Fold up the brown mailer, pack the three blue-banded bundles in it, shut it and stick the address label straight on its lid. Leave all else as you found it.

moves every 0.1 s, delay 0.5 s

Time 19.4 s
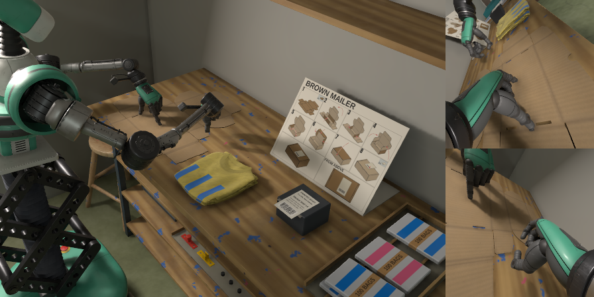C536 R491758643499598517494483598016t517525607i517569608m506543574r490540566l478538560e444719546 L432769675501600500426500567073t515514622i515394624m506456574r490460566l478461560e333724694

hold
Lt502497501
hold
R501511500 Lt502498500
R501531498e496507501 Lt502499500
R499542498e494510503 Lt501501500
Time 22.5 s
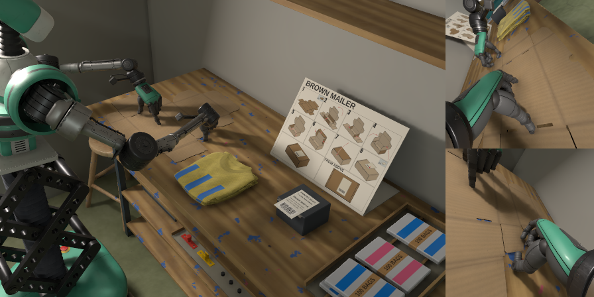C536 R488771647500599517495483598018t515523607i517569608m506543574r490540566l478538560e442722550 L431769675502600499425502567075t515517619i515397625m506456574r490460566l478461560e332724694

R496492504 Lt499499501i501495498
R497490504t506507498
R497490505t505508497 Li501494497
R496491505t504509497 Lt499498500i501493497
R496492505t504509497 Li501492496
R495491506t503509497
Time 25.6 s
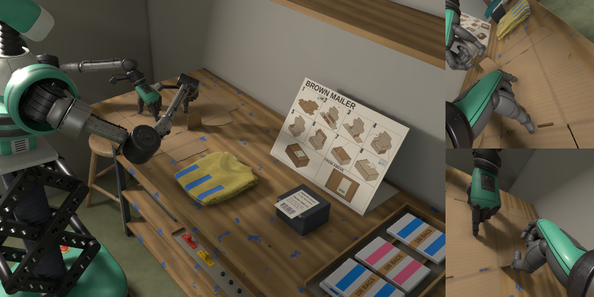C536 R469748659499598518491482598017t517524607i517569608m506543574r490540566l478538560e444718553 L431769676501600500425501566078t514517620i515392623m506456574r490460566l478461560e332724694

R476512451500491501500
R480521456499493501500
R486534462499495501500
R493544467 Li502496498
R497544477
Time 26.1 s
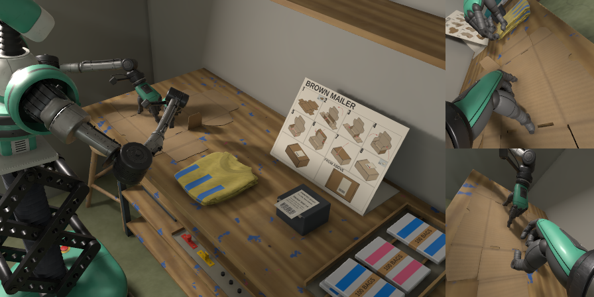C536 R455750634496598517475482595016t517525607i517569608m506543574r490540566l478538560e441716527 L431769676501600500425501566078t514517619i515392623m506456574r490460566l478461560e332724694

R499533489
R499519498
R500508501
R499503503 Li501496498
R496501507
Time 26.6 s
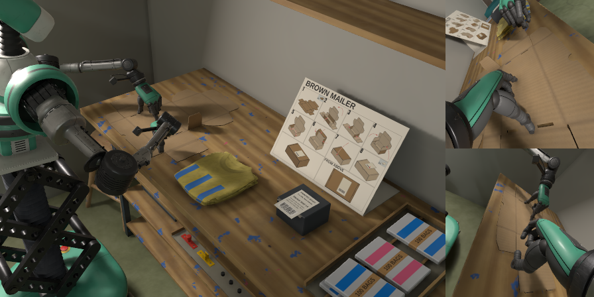C536 R447765614494598516466483592016t517525607i517569608m506543574r490540566l478538560e434710508 L431769676501600500425501566078t514517620i515392623m506456574r490460566l478461560e332724694

R494501510e503502505 Lt500499501i501497498
R493500511e503503506
R495500508
R497500505
hold
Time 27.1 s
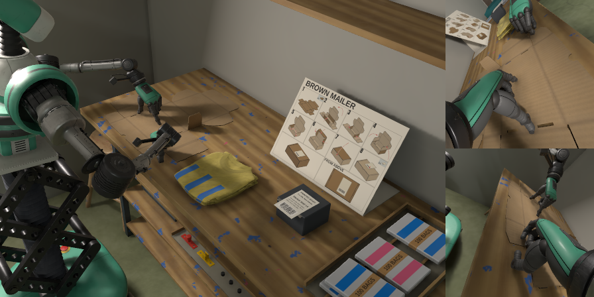C536 R446771613494599516466483593016t517525606i517569608m506543574r490540566l478538560e432712507 L431769676501600500425501566078t514517620i515392623m506456574r490460566l478461560e332724694

hold
R498501503t501502499
R498501504 Li501496498
R498501504
Rt501503499
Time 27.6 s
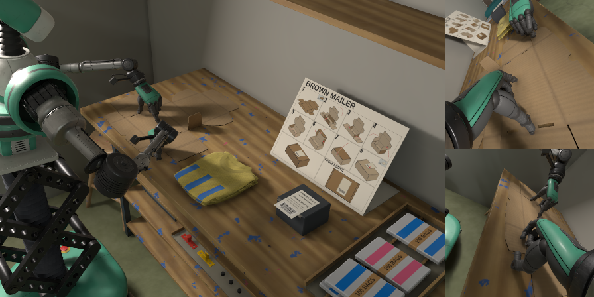C536 R444771616494599516466483593018t516523607i517569608m506543574r490540566l478538560e433713510 L431769676501600500425501567078t515518620i515393623m506456574r490460566l478461560e332724694

R498501503
Rt501504499 Li502495498
hold
hold
R503498497t501505498
R508496491 Li502495498
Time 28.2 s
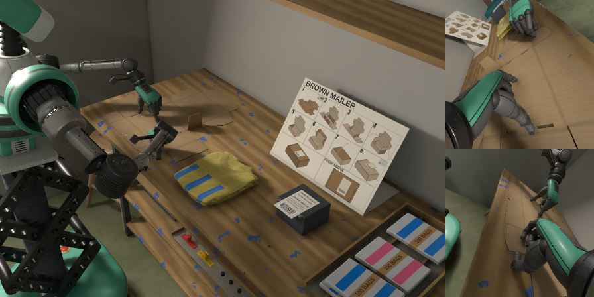C536 R444771617494599516466483593018t517523607i517569608m506543574r490540566l478538560e433713510 L431769676502600500425501567078t514518619i515393623m506456574r490460566l478461560e332724694

R511494486
R511495485t499499501 Lt502498501
R508502490t499498501
R504508496
R501508500t500498500 Li502497498
R500504501 Li501497498
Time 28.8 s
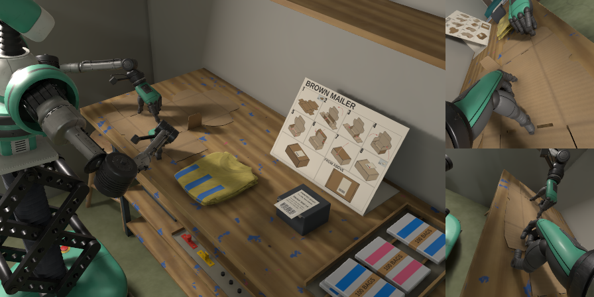C536 R445770615494599516466483592014t518527605i517569608m506543574r490540566l478538560e433712509 L431769676502600500425501566079t514518620i515392623m506456574r490460566l478461560e332724694

R498501504 Li501497498
R495500508 Li501497498
R493500510t500500501
R493500511 Lt502498501
R493500511
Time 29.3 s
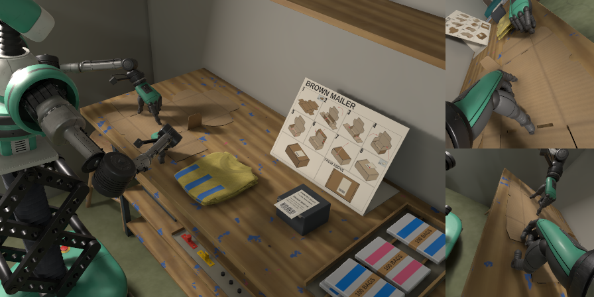C536 R447771611494599516466483592016t517525606i517569608m506543574r490540566l478538560e433710507 L431769676502600500425501567078t514518620i516392623m506456574r490460566l478461560e332724694

R494500510
R496500507
Rt500501500
hold
Rt500503499
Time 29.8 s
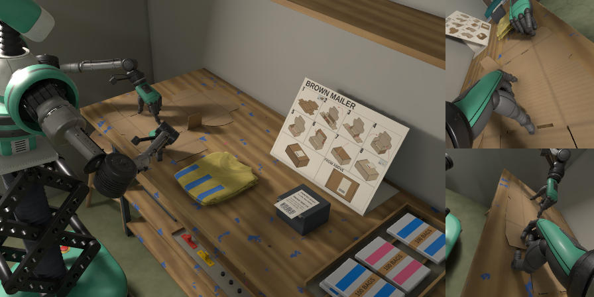C536 R445771615494599516466483593017t517524607i517569608m506543574r490540566l478538560e433712509 L431769676502600500425501567078t514518619i515393623m506456574r490460566l478461560e332724694

Li502495498
R499501502
R498501504t501504498 Lt503498501
R497501505t501505498
hold
Rt501506498
hold
Rt501506498 Lt502498501
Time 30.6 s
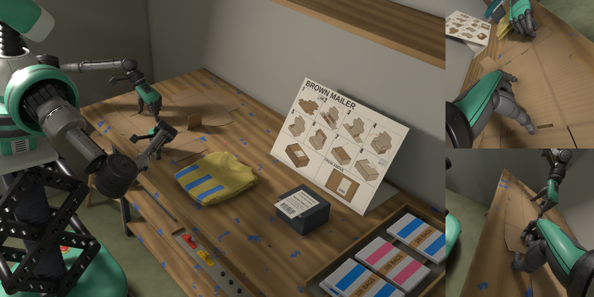C536 R443771617494599516466483593019t517522607i517569608m506543574r490540566l478538560e433714510 L431769676502600500425501567078t514518619i515393623m506456574r490460566l478461560e332724694

Rt501507498
hold
L499508498
Rt501507498 L500509498t501498501
R499502504t501508498 Li501497498
R500503505
R500504505 Li501496498
Rt501508498
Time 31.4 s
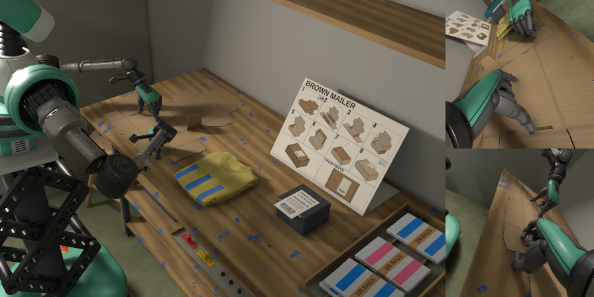C536 R443771618494599516466483593018t517523607i517569608m506543574r490540566l478538560e433714511 L431769676502600500425501567079t515518619i515392623m506456574r490460566l478461560e332724694

hold
Rt500508498
hold
R499501505t500508499 Li502495497
R497497507 Li502494497
R497493508
R498491507 Li502494497
R498490505 Li502494497
R498491504
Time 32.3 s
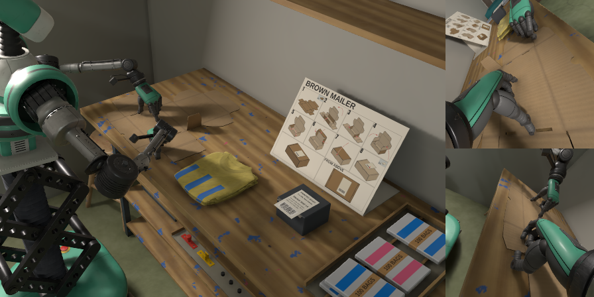C536 R443772618495599515466484593017t517524606i517569608m506543574r490540566l478538560e433715511 L431769676502600500425502567079t514519618i515394623m506456574r490460566l478461560e332725694

R497491505t502509498 Lt503497502
R498492505
R497490506
R495488508
R493485511t503508498
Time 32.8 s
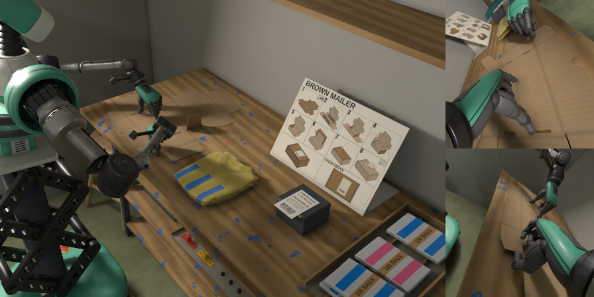C536 R442769619494599516466483593018t516523607i517569608m506543574r490540566l478538560e434715512 L431769676502600500425502567079t514519618i515393623m506456574r490460566l478461560e332725694

R490483515 Li503494497
R487484518
R485488521 Lt504497502i503493497
R484494522t503503501 Lt504497501
R482501523
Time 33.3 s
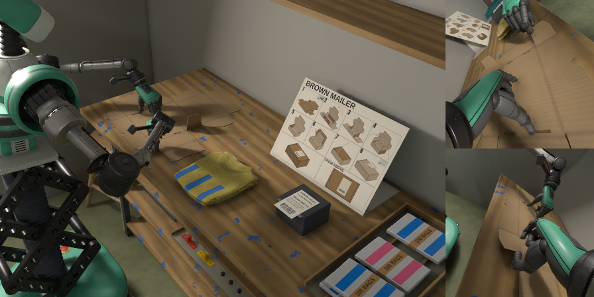C536 R442764621494599516466483593017t516524607i517569608m506543574r490540566l478538560e435714512 L431769676502600500425502567079t514519619i515393623m506456574r490460566l478461560e332725694

R482508524t502497503
R482514524t502494504 Li502494497
R483519522t501491505
R484520522t500492503
R487521518t499494502 Li502495498
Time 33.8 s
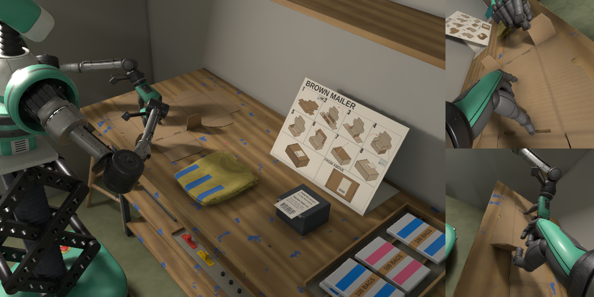C536 R436756629494599516466483593009t517532603i517569608m506543574r490540566l478538560e437716518 L431769676502600500425502567079t514519619i515392623m506456574r490460566l478461560e332725694

R491522513
R496510506
R501488500 Li502496498
R505467492t499500499
R506459485t499501499 Li502496498
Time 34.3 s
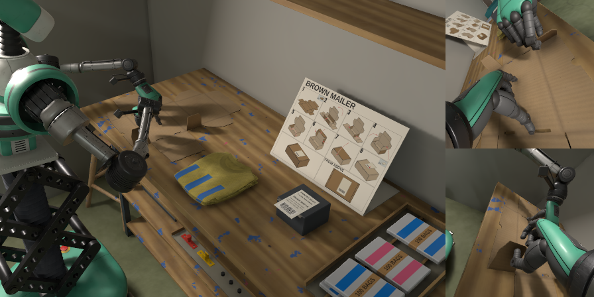C536 R427762640494599516466483593015t519526607i517569608m506543574r490540566l478538560e436725529 L431769676502600500425502567079t515518618i515392623m506456574r490460566l478461560e332725694

R511462479t498496499i499506500e510477481 Li502496498
R518470476t498493500i499509500
R529482475
R539494476t500497500
R546503476
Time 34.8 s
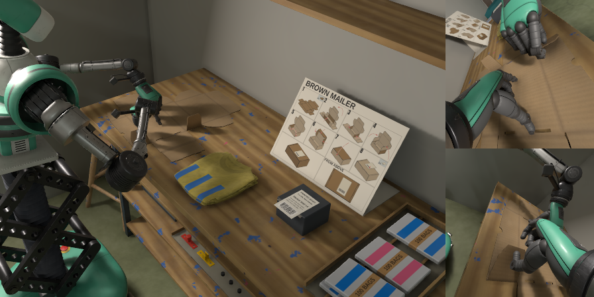C536 R425761643494599516466483593019t518522608i517569608m506543574r490540566l478538560e436726531 L431769676502600500425502567079t515518618i515392623m506456574r490460566l478461560e332725694

R549506476
R549506476
R548505477 Li501496498
R547510479500499500500
R546518484501496500500
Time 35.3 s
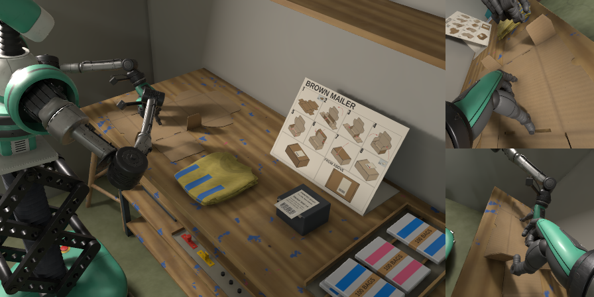C536 R435748631494599516466483593030t516516607i516578608m506543574r490540566l478538560e439715520 L431769676502600500425502567079t515518619i515392623m506456574r490460566l478461560e332725694

R545526489502494501500 Li502497498
R545529492502493501500
R536523494501494500500
R519512496
hold
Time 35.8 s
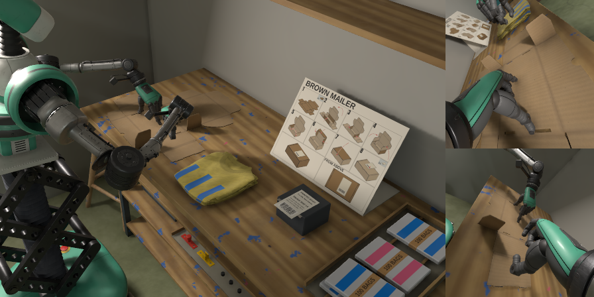C536 R459751620494598517466482592030t516516607i516578608m506543574r490540566l478538560e438712515 L431769676502600500425502567079t515518619i515392623m506456574r490460566l478461560e332725694

Li501496498
R501501500500500500500
hold
R501501501
R500502500
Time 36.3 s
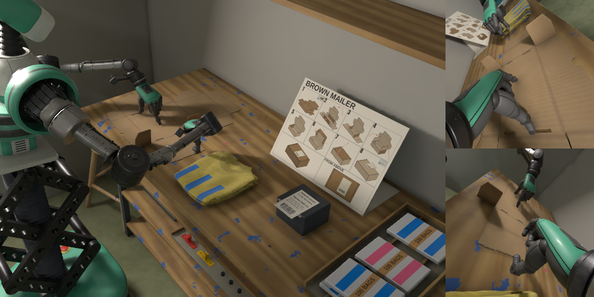C536 R477761615491598519458479588030t516516607i516578608m506543574r490540566l478538560e440717525 L432769676502600500426502567079t515518618i515393623m506456574r490460566l478461560e332725694

R495512499500502500500
R491523498500505500500
R492527499
R497522500
R499513501
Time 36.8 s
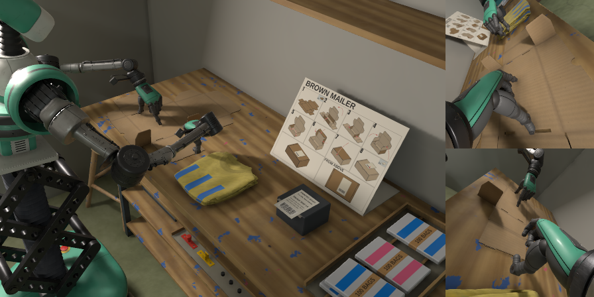C536 R477761615491598519457479588030t516516607i516578608m506543574r490540566l478538560e440717525 L432769676502600500426502567079t515518618i515393623m506456574r490460566l478461560e332725694

R500506501
R497505505
R495505509t500499500e501500504
R493505512
R493505511
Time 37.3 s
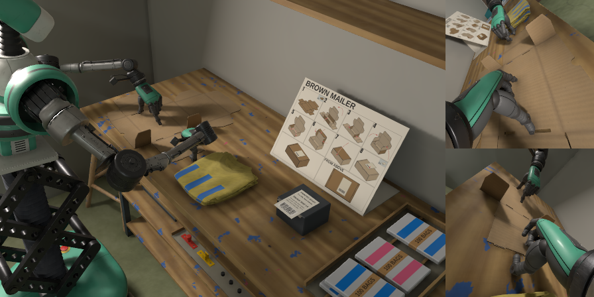C536 R474770615492598519461479590030t516516607i516578608m506543574r490540566l478538560e437720523 L431769676502600500426502567079t515518618i515392623m506456574r490460566l478461560e332725694

R495505508t500499500 Li503497498
R496505506
Li503496498
Rt501502500
Rt501503499
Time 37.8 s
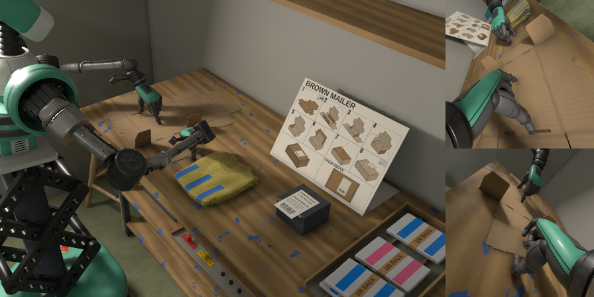C536 R473770617493598519461480590030t516516607i516578608m506543574r490540566l478538560e438719524 L431769676502600500426502567079t515518618i515392623m506456574r490460566l478461560e332724694

R497503505
R497498505t502504499
R496492505
R496487506t502505498
R495485506 Li502495498
R495486508t501506497
R495487509t501506497
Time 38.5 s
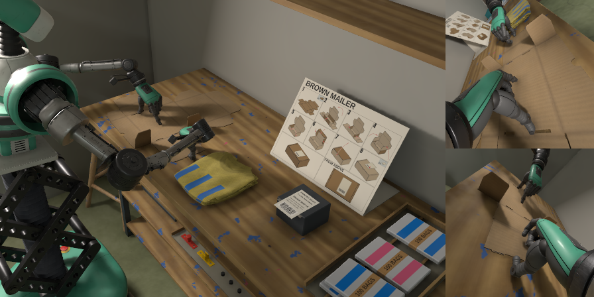C536 R473770618493598518461481590032t515513608i516578608m506543574r490540566l478538560e438719524 L432769676502600500425502566078t515518618i515393623m506456574r490460566l478461560e332724694

R494488510 Lt501497502
R493489510
R493490511
R492490513
R490488516
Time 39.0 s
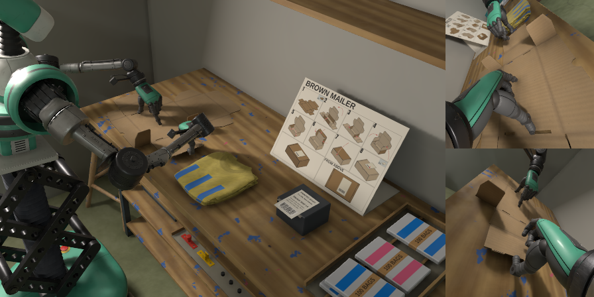C536 R472764619493598519461480590031t516514608i516578608m506543574r490540566l478538560e438718523 L432769676502600500425502566079t516518618i515393623m506456574r490460566l478461560e332724694

R494490510 Lt501497501
R503495497 Li502496498
R512505484t500498501
R515519478t499496501
R511532482
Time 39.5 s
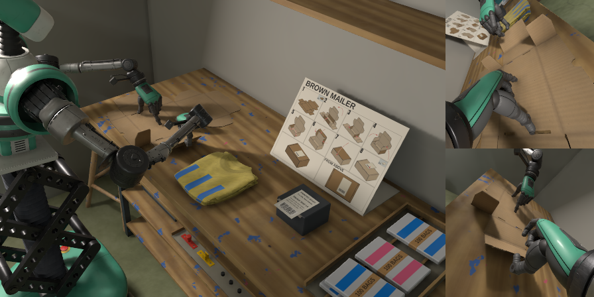C536 R470757622493598519461480590028t517518606i516578608m506543574r490540566l478538560e439717524 L431769676502600500425502566079t515519619i515392623m506456574r490460566l478461560e332724694

R508539490t499498501
R500532502
R492517514e500506508
R488499519
R489485518 Lt500498502
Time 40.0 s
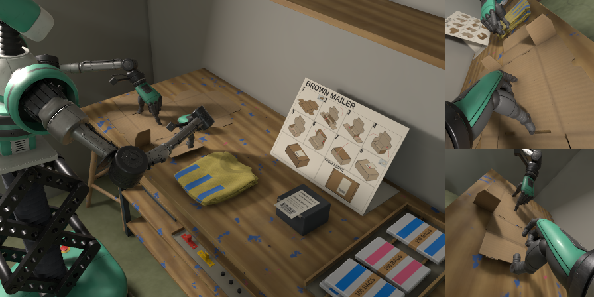C536 R472760618492598519461479590029t516517607i516578608m506543574r490540566l478538560e439716523 L431769676502600500425502566078t515518619i515392623m506456574r490460566l478461560e332724694

R492473515t501504499i501495500
R492464514t500501500
R490461515t500499500i500495500 Lt500497501i501496498
R488461518t500501500i499500500
R485465523t501508498i501495498m500500499r500500499l501501499
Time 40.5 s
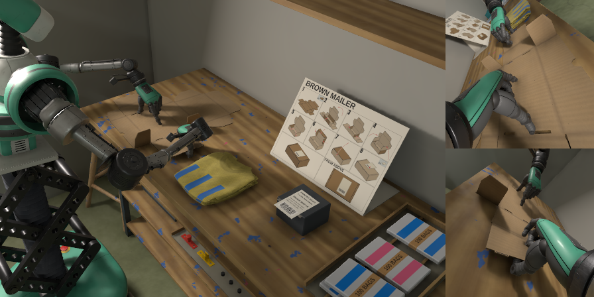C536 R470769621492598519461479590030t515516607i516578608m506543574r490540566l478538560e438720525 L431769676502600500425502566079t515518618i515393623m506456574r490460566l478461560e332724694

R482470528t502518495i502487495m500500497r500500497l501500497
R479476532t503524492i504480491m500500497l501500497
R478482535i503485493m500500497r500500497l501500497 Li502495498
R476491537t502518494i501492498m500500497r500500497l501500497
R477497537t500495502i497514507m500500502r500500502l500500502e503503527
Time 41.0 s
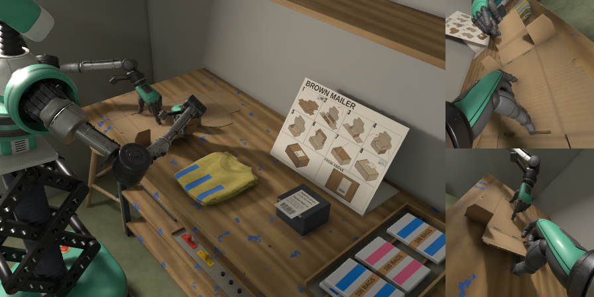C536 R465751629492598519461479590027t516516607i516573608m506543574r490540566l478539560e441717527 L431769676502600500425502566079t515519619i515393623m506456574r490460566l478461560e332724694

R486495522t500493501m500500502l500500502 L498499500t500488505i500505502
R503492497t500492500i497514505m500500503 L497482502t500482505i500512502
R518485476i499505502m500500503r500499502l500500502 L498465507t500482505i500513503
R524476466 L500452515t500487502i500510501e504480513
R514475475497499499500t500494500i499506501m500500501 L502451522i500510495e507478513
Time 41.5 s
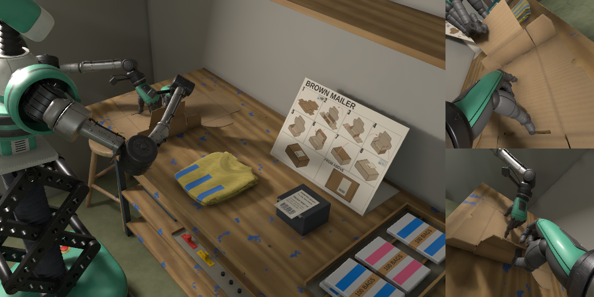C536 R454742645492598518460480590004t517530606i520554600m506544569r490542562l480539556e444717538 L431769676502600500425502566079t515518619i515392623m506456574r490460566l478461560e332724694

R499480495490498496500t497490505i498512505 L503452527i500511490
R486488515486497494500t498488511i498516513 L504453529t500500497i500511484
R480494523486497494500t499488515i499514516 L504452530t500496493i501510487
R476504526490498496500t500485512i500515511 L505467533499497499500t501490485i502510492
R472514530t501483506i501513504 L506492539497492496500t501490484i502509497
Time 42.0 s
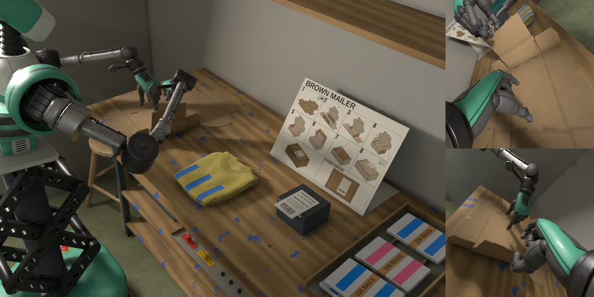C536 R458734640492598519462479590021t517520606i517570608m506544575r490540567l479539559e445714536 L431755680501600501425500567050t515497627i515407626m506456574r490460566l478461560e332720697

R469521533499500499500t502486501i501513499 L506515545496487495500t501490489
R467524535t500492499 L505525550496485493500t501490495
R474518529t499496499 L506527550496484493500t500495500i500504499
R486510515 L506527549496484493500t500489497i502514495m500500497r500500498l501500498
Ri500501500 L505521538497488494500t500499500i500500501m501500500r500500501l501500500
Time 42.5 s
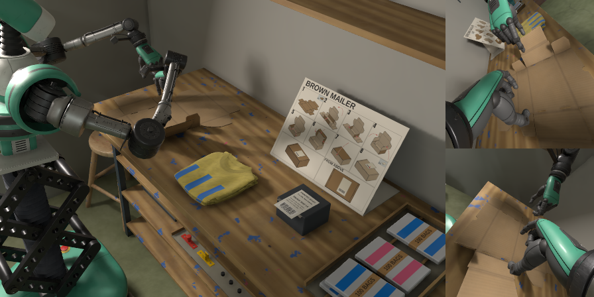C536 R450731647500600500457500590054t515500623i515595625m506544574r490540567l479539560e449710548 L433735695502600499424502565031t516488614i517426608m506456574r490460566l478461560e337710701

Rt500499500 L503511519499494496500t500499500i499496502m500500501r500500501
R500500499 L501503505500498498500t501502501r500500501l500500501
hold
hold
hold
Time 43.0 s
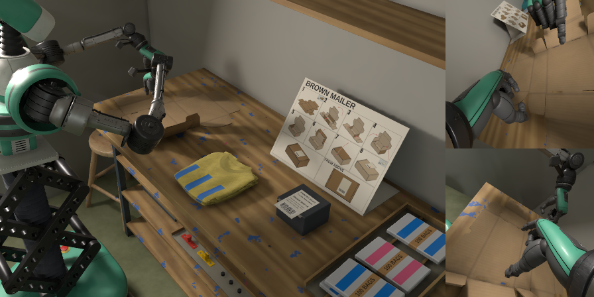C536 R439740660500600500457501590071t515488623i515605624m506544574r490540567l479539560e446714560 L436746719514599493411515543012t516474606i518438605m506457573r490460565l479461559e335713700

hold
R500499499
hold
hold
R500500499
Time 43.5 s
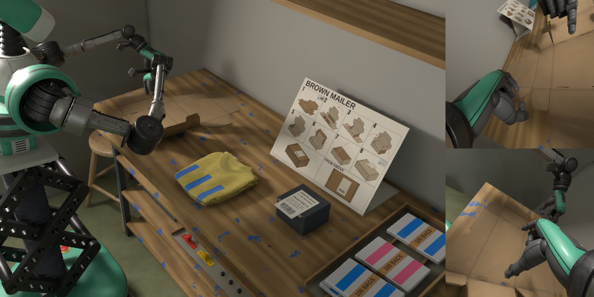C536 R439740660500600500457500590072t515488623i515606624m506544574r490540567l479539560e446714559 L437748722516598493410518540016t517475607i517431608m506457574r490460566l479461560e335714700

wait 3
Rt500497499i500504498m499501504
Rt499489495i502512494m498510522r499502514l500499505
Rt499483490i504519488m497545540r496524541l499507529
Rt503481486i505521485m498577530r494564545l494540545
Rt503486488i504514488m499574508r496587520l488578524
Rt501493493i502507493m502545493r500566497l491574497
Rt497497497m501516493r503531489l496543482
Rt498499499r502508495l502514489
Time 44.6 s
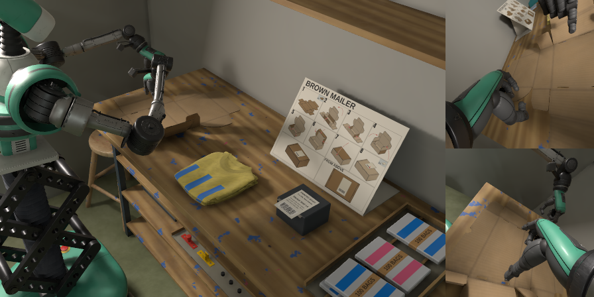C536 R439740659500600500457500590084t514480620i516611622m506548590r490540576l479538563e446714559 L437748722516598493410518540016t517475607i517431608m506457574r490460566l479461560e335714700

R500501500t499502502i500497503m500497503r501497503l503499502
R499509501t500508507i500491508m500491508r500490508l502491508
R498518501499500500500t500512509i500488510m500488510r500488510l501491509e498503499
R497524501t500512508i500487509m500488509r500489508l501496504
R498524501499500499500t500508505i500493505m500494504r500494504l500498502
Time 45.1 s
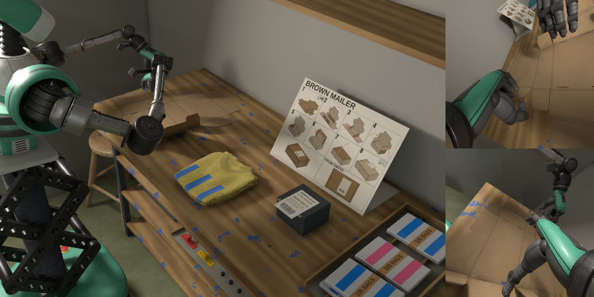C536 R439740659500600500457500590096t515464607i521629607m504630608r487629606l469620589e446714559 L437748722516598493410518540016t517475607i517431608m506457574r490460566l479461560e335714700

R497524501499500499500t500505503i500495503m500495503r500496502
R497524501499499499500t500503502i500498501m500498501l500499501
R497523502499499499500t500507502i500490503m500493502
R498524502t500497498i501500500m500499500
R498524501499500499500t500501500i500501500
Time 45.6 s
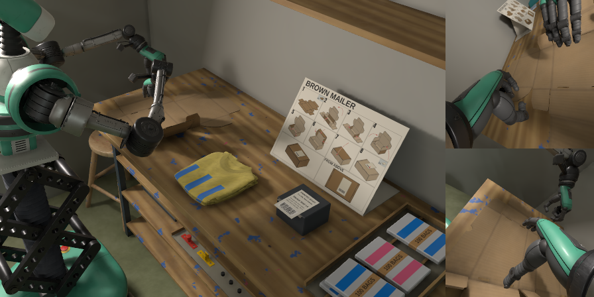C536 R439747660500600499457501590096t515476616i521616618m504617619r487616616l472613596e445715559 L437748722516598493410518540016t517475607i517431608m506457574r490460566l479461560e335713700

R498524501t500512504i500496502m500498501
R498522501499500500500t500499500i500502499m500501500
R499521500t500502500i500499500m500499500
R500521500t500493497i500505498m500503499
R499521499m500502500 L500501499
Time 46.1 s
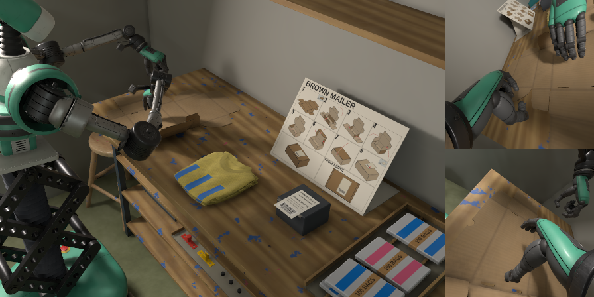C536 R437759661502600497456503590096t515481619i521610621m504612621r487614617l472611597e443719559 L437748722516598493410518540016t517475607i517431608m506457574r490460566l479461560e335713700

R500518498 L499506497500499500500
R500517497m499504502 L499513496500498500500
R503515495495498499500i500499500m499507500 L499517496499497501500
R506515490494496499500t500506502i500496501m499504500 L499517496499497500500
R509515486494495499500t500512504i500493503m499502501 L499516495500497500500
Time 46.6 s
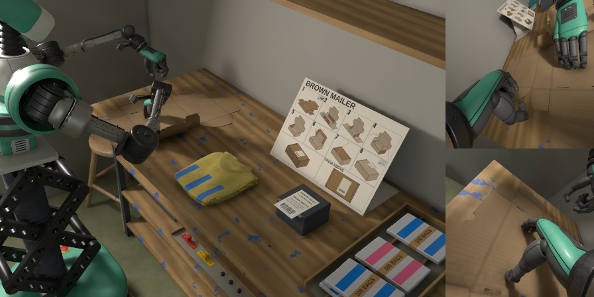C536 R437768661502600498456503590096t515483619i521612621m505611620r487614617l472611597e441723560 L437748722516598493410518540016t517475607i517431608m506457574r490460566l479461560e335713700

R510515485495495499500t499517505i500490504m500497502 L500515495500497500500
R511515483496495499500t499517504i500489504m501494502 L501510496
R512516483497496500500t498513503i500490503
R509517488498497501500t498507502i500492503
R504518494t498501501i500494502m500497501
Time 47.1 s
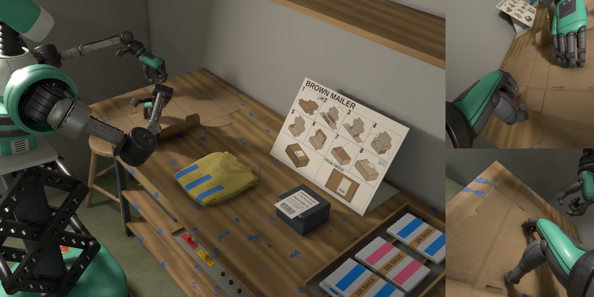C536 R438769660502600500454501589096t516483619i521612620m503617618r487614617l472611597e440724558 L435754719517598493408518536016t517475607i517431608m506457574r490460566l479461560e333716699

R502518497
Rt498499500i500495501
Rt498498500i500497501
Rt499496499i500498501m500499501
Rt499495499i500499501
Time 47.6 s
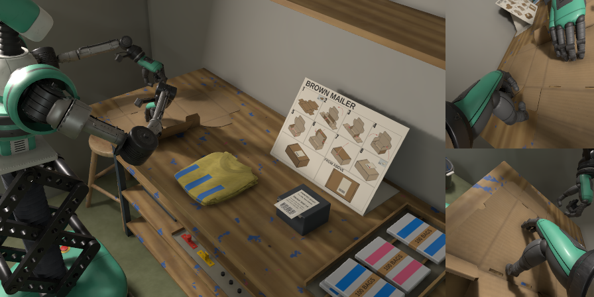C536 R440768656503600497449504586096t518496623i521611621m504615619r487614617l472611597e441722557 L435757718517598494408518534016t517475607i517431608m506457574r490460566l479461560e331719698

Rt499494498i501500500m500500501
Rt499493498i500501500
Rt499493498i500501500m500500501 L503502502
Rt499496499i500499500
Rt499498500m500499501
hold
